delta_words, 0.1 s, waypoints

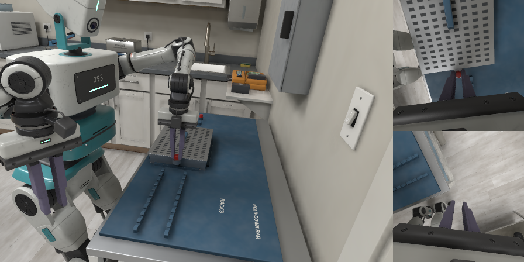R -267 373 412, 0 100 0, -63 0 -78, 22. L -37 460 785, 0 100 0, 99 0 -14, 16. Base. Camera 533, 3 42 91, 100 -7 0

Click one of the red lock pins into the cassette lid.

R right 1 down 1 tipaway 0 L down 4 tipaway 0 close 16
